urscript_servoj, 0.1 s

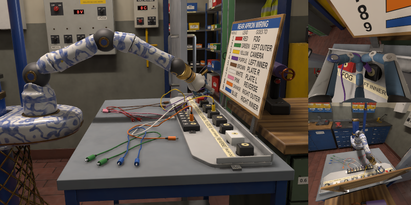R joints 7 60 13 60 56 26 69, 836 114 928, 67 48 -57, -15 -66 -74, 2, tips 0 -5 133, 11 7 133, -8 5 132. Torso joints 494. Base. Camera 518 -1267 1203, 3 97 -22, 100 -4 -3
servoj([0.1209, 1.0399, 0.2284, 1.0505, 0.9844, 0.4482, 1.1965])
rq_move(251)
set_thumb([0.000, -0.005, 0.133])
set_index([0.011, 0.007, 0.133])
set_middle([-0.008, 0.005, 0.132])
set_torso([0.494])
set_base([0.000, 0.000, 0.0000])

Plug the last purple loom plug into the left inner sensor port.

servoj([0.0242, 1.0175, 0.0477, 0.9958, 0.8702, 0.5647, 1.4235])
rq_move(255)
set_thumb([0.000, -0.003, 0.131])
set_index([0.007, 0.004, 0.130])
set_middle([-0.006, 0.004, 0.130])
set_base([0.000, 0.000, -0.0002])
